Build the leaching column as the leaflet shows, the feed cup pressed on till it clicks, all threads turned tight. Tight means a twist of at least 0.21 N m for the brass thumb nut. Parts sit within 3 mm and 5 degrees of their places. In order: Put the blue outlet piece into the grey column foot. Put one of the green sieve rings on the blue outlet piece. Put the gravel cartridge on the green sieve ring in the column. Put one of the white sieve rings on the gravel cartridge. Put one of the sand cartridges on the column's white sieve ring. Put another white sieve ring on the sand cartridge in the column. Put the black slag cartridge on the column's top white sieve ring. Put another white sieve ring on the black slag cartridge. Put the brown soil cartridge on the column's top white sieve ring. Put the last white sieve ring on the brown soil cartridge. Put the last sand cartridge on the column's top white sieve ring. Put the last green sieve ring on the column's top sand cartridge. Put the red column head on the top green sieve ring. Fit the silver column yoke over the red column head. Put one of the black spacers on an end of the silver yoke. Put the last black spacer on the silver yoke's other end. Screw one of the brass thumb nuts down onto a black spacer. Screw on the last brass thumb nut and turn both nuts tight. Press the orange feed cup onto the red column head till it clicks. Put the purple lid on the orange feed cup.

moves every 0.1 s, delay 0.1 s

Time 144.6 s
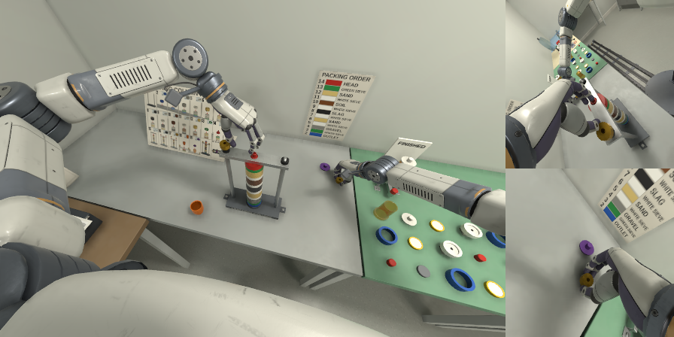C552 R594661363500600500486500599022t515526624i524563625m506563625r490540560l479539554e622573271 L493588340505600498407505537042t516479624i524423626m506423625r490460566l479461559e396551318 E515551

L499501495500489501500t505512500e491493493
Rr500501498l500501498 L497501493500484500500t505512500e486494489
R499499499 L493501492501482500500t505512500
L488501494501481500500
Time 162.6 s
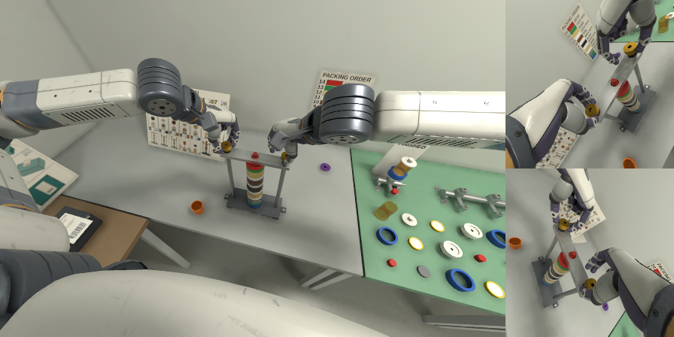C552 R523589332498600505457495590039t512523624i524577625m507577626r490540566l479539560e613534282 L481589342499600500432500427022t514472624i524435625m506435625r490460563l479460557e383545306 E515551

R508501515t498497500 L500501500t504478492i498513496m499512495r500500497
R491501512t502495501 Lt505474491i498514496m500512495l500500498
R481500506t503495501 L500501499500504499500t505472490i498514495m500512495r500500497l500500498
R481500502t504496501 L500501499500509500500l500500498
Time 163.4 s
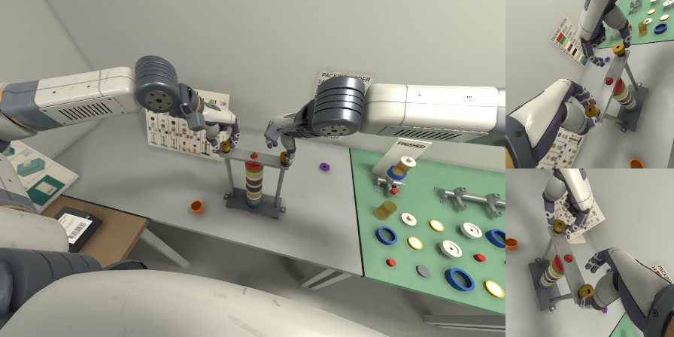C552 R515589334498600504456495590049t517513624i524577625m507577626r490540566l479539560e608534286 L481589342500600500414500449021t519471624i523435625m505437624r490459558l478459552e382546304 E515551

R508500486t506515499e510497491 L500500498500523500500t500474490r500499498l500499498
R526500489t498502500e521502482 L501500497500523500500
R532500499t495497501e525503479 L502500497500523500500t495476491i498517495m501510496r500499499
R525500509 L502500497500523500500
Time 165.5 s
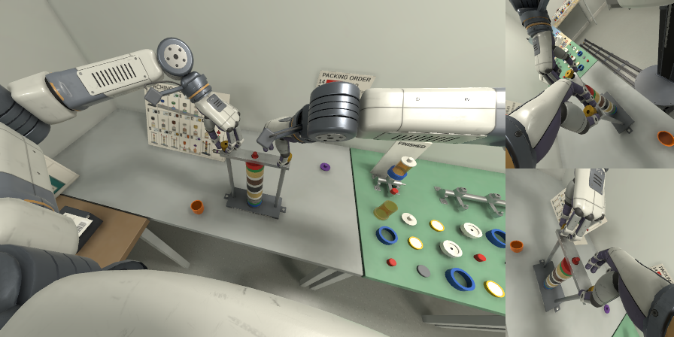C552 R515589333498600505457495590046t515516624i524577625m507577626r490540566l479539560e607533287 L481589341500600500410500543017t519469624i523440624m507434625r490457556l478458551e391548314 E515551

hold
Lt487477490i499506498
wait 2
R515501499 Lt494486495i500503499m499509497
R529501497e524500480 Lt499498500i500501500m500502500
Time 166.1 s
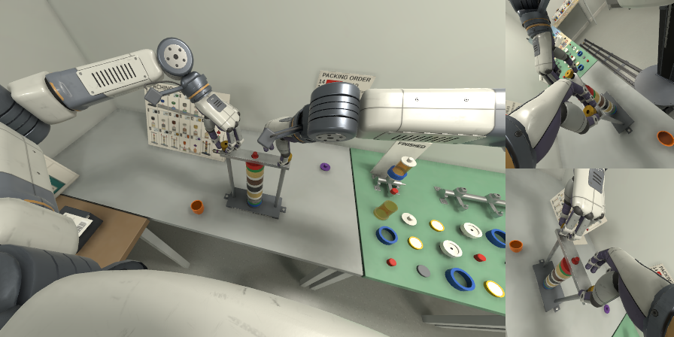C552 R518589332498600505457495590046t515516624i524577625m507577626r490540566l479539560e609534286 L481589341500600499410500543018t519469623i524439624m507433625r490457556l478458551e392548314 E515551

R534501503 Lt500502500i500498500m500499500
R526500511 L502500503501498500500t499504500i499497500m500497500
R506501515 L501501503501484500500t497507500i500492500m500493500r500501501l500501501
R491501513 L500501503500470500500t494507500i500490501m500495500r501503503
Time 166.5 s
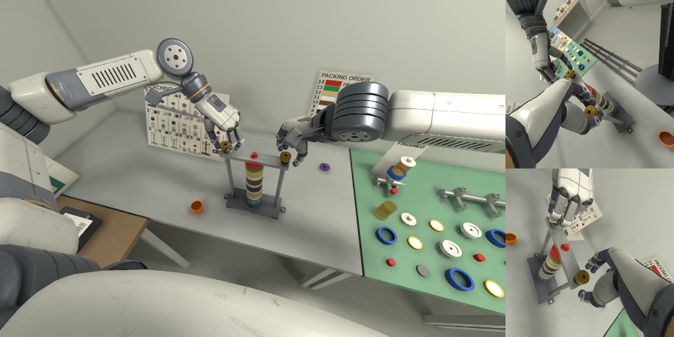C552 R525589335498600505457495590046t515516624i524577625m507577626r490540566l479539560e614535280 L481590341500600500407499537027t521474624i524435624m507430625r490458556l478458551e389548313 E515551

R487500507 L499500501500474499500t493506500r500502506l501502505
L499499499500487499500t496503501r500501504l501501503
R498499500t502504500 Lt499500500i500499500m499500500r500500503l501501506
Rt504505500 Lr500500502
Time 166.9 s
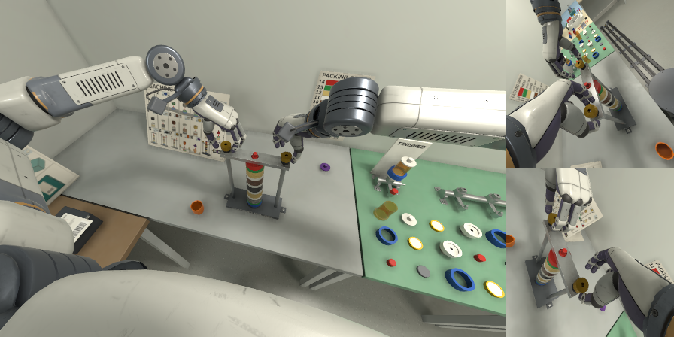C552 R522589337498600505457495590049t512513624i524577625m507577626r490540566l479539560e612535283 L481589341500600500401500514037t515479624i524428625m506427625r490460562l479460557e386548310 E515551

Rt504505500 Lr500500502l500501504
Rt504506500 Lr500500502l500500502
Rt504507500 Lr500500502
Rt505507500 L498501500r500500502
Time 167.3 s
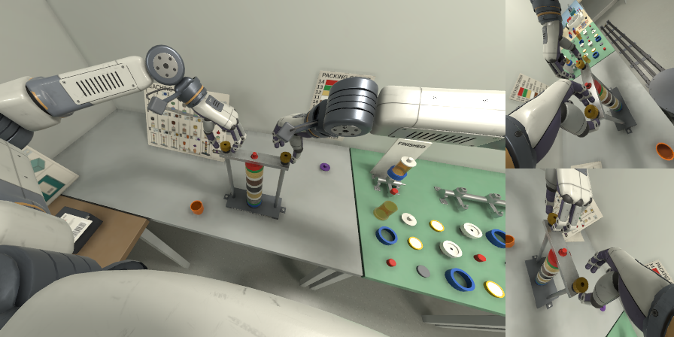C552 R523589337498600505456495590049t513513624i524577625m507577626r490540566l479539560e612535283 L481589341500600500401500514036t515478624i524428625m506427625r490460564l478461559e386548309 E515551

Rt505508500 L497501501r500500502
Rt506508500
Rt506509500
hold
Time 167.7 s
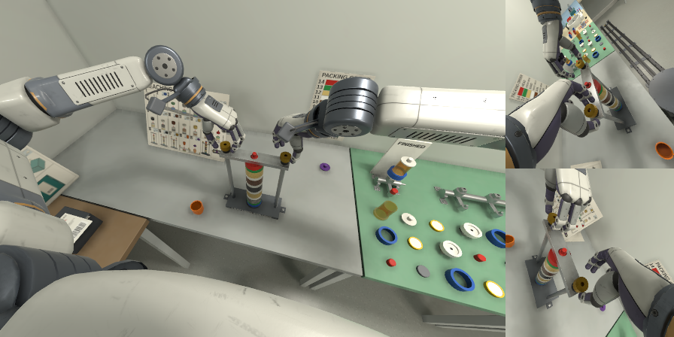C552 R523589337498600505456495590048t514514625i524577625m507577626r490540566l479539560e612535283 L480590341500600500401500514036t515478624i524428625m506427625r490460566l478461560e385548309 E515551

Rt506510500
R495500501 Lt500490500i500510500m500511500
R489500500t506510499 L499499501t500495500i500502500m500503499
R483500500t507511499 Lt500499500i500502500m500503500
R480500501 Li500505500
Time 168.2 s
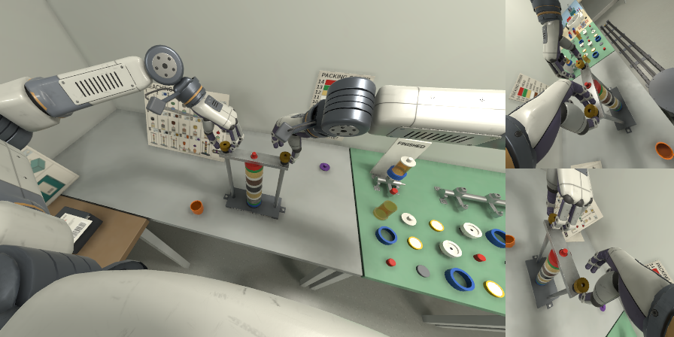C552 R520590336499600504456496590052t508510624i524577625m507577626r490540566l479539560e610535284 L480589342500600500401500514029t515475624i524432625m506432625r490460566l478461560e385548309 E515551

R479500499t512514499 L498501500i500505500
R481500492t515519499e492496506 Li500505500m500499500
R492499488t513524498e500496499 L497502501500502500500t501492499i499503499m500504499
R513500489t505517497e515498487 L498501502500506500500t502482496i499507498m500509497r500500497l501500498
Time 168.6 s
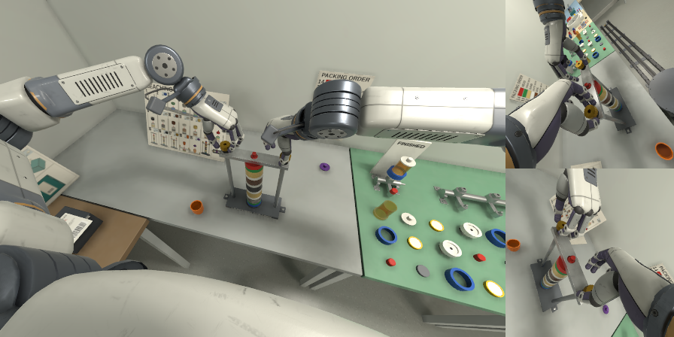C552 R516589333498600505456495590036t523526623i524577625m507577626r490540566l479539560e608534286 L481589341500600500401500516025t515472624i524435626m506431626r490460566l478461560e387548309 E515551

R525500492t496497500e521501482 L500501501500511501500t503474491i498514495m500515494l501500497
R520500496t493490502 L500501501500516501500t502476491i497516495m499517494r500500497
Rt491487502 L500501501500519500500t501475491i497516495m499517494r500500497l501500497
L499501501500520500500t499474490i497514495m500515494r500500497
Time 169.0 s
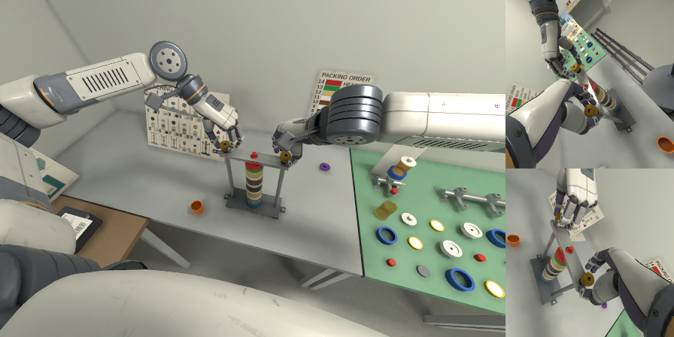C552 R522589331498600505457495590043t517519624i524577625m507577626r490540566l479539560e613534282 L480589341500600500406500533020t519471624i524436625m505435625r490460562l479461556e388549312 E515551

Rt498497500 L498501501500521500500m501513495r500500497l500500498
L499501500500521500500t497473490i498515495r500500497l500500498
R500500499 L499501499499521500500e515499512
L498501499500520501500t494474490r500499498l500499498
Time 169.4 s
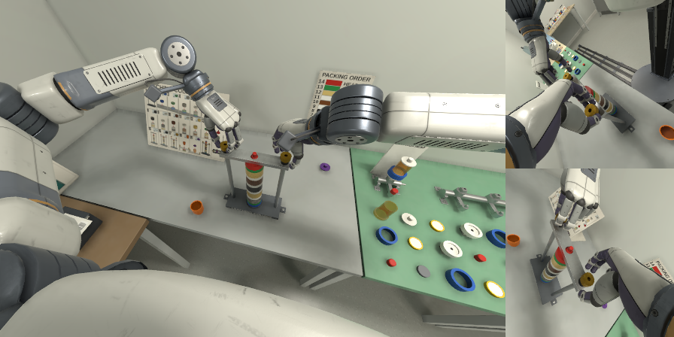C552 R522589331498600505457495590046t515516624i524577625m507577626r490540566l479539560e613534282 L481589341500600500420500560019t521469624i524437625m506434625r490460559l479460553e394550317 E515551

L499500501500517501500
Lt493476490m499514494r500499498l500499498
hold
L500501501500501500500t491476490m500514494r499499499l500499499
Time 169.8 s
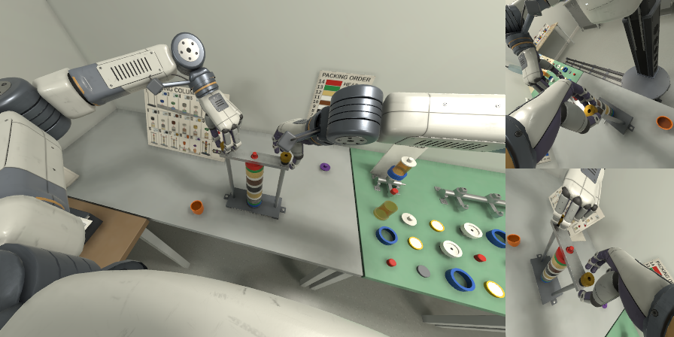C552 R522589331498600505457495590046t515516624i524577625m507577626r490540566l479539560e613534281 L480589341500600500428500569018t522468623i524438625m505434625r491459557l479459552e397549319 E515551

L500501501
Lt490477490i498513495r499498499
L500500501500500500500t495481494i499510497m500512496
Lt496493498i499504499m500505499r501500500
Lt500501500i500499500m500499500r500501500
L500499501t500503500i500497500m500497500
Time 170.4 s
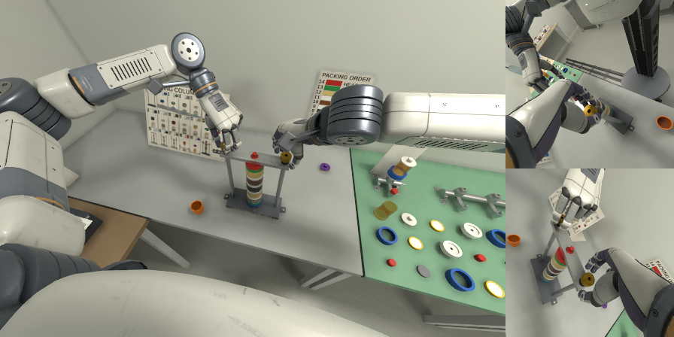C552 R522589331498600505457495590046t515516624i524577625m507577626r490540566l479539560e613534282 L480589341500600500428500569019t522469624i524437625m505434626r490458556l478458551e397549319 E515551

Lt499505500i500495500m500495500
Lt496516500i500483499m501485499r500502503l500500502
L500499500t495521500i499477499m501480499r500501506l501502505
L498495498500499500500t495517501i500483500m501486500l500501503
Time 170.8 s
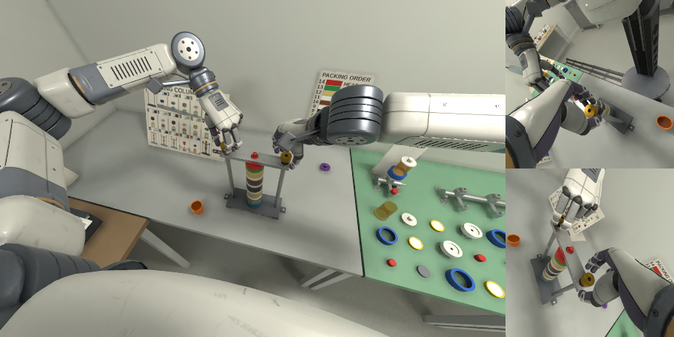C552 R522589331498600505457495590046t515516624i524577625m507577626r490540566l479539560e613534281 L480589341500600500428500569049t519484624i524421625m505419625r490460559l478459553e397549319 E515551

L494490496500497500500i500493500r500500503l501502505
L482489489500493500500t498503500r500500502l500501504
L470493482500490500500r500500502
L459503475500486500500t499500500r500500502
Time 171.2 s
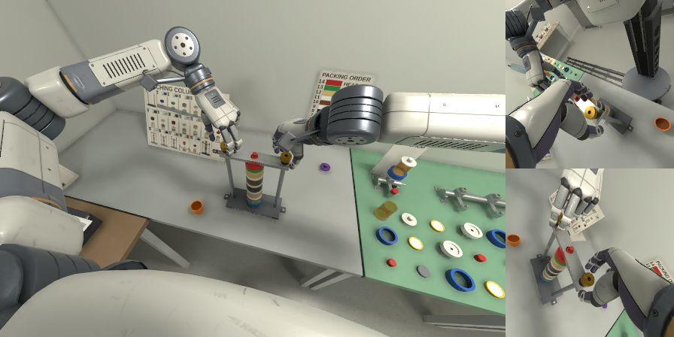C552 R522589331498600505457495590046t515516624i524577625m507577626r490540566l479539560e613534281 L476586339500600500424500565064t516492624i524413625m506413626r490460563l478461558e390549313 E515551

L454514473500483500500r500500502
L457529476500481500500r500500502l501500501
L465541482500481500500
L474552488500482500500
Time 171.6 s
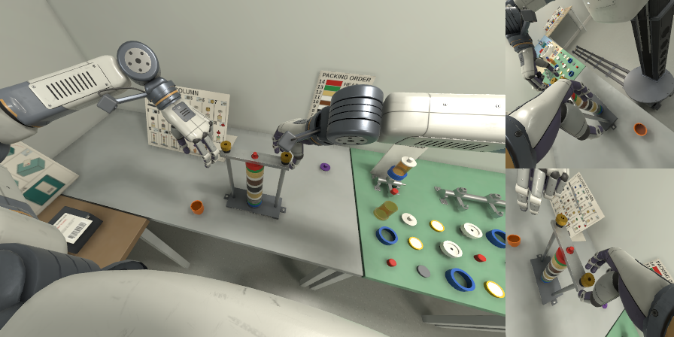C552 R522589331498600505457495590046t515516624i524577625m507577626r490540566l479539560e614534282 L460593330500600501411500546065t515493624i524413625m506413626r490460565l479461559e374552294 E515551

L481556493499483500500
L486559497499483500500
L488559499500483500500
L490559501501483500500
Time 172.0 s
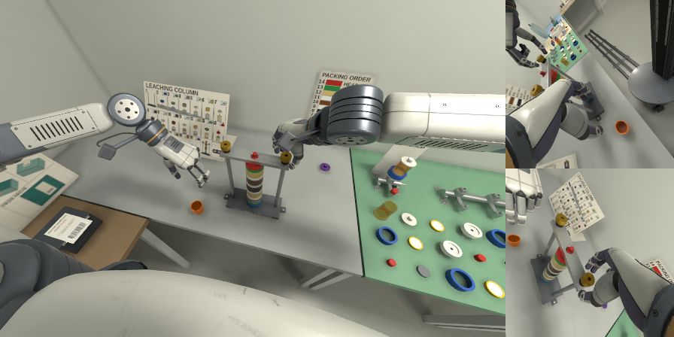C552 R522589331498600505457495590046t515516624i524577625m507577626r490540566l479539560e613534281 L453615327500600499403500524065t515493624i524413625m506413626r490460566l479461560e369555283 E515551

L490558501501482500500
L490554502500482500500
L491548502500483500500
L494536503501487500500
